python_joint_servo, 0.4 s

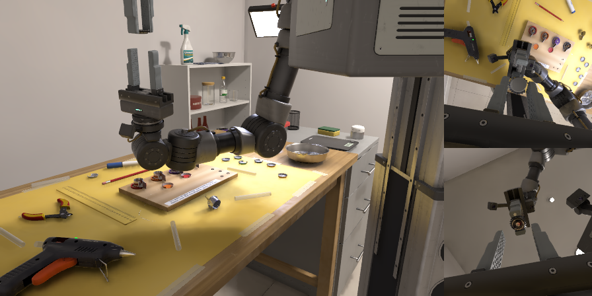R joints 12 3 -30 87 4 81 36, 442 -91 356, -2 14 99, -87 48 -9, 43. L joints 123 -5 -98 94 -68 29 -15, 441 -83 411, 2 -14 -99, -50 -86 10, 29. Torso joints 788. Base. Camera 291 580 357, -1 -96 -28, -100 1 0
right.servo_j([0.201, 0.051, -0.516, 1.526, 0.067, 1.420, 0.629])
right.gripper.move(0.043)
left.servo_j([2.143, -0.088, -1.706, 1.645, -1.187, 0.499, -0.263])
left.gripper.move(0.029)
torso.move(0.788)
base.move(0.000, 0.000, 0.000)

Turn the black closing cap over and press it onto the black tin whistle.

right.servo_j([0.207, 0.053, -0.520, 1.602, 0.065, 1.340, 0.623])
left.servo_j([2.142, -0.087, -1.706, 1.646, -1.187, 0.499, -0.263])
left.gripper.move(0.025)
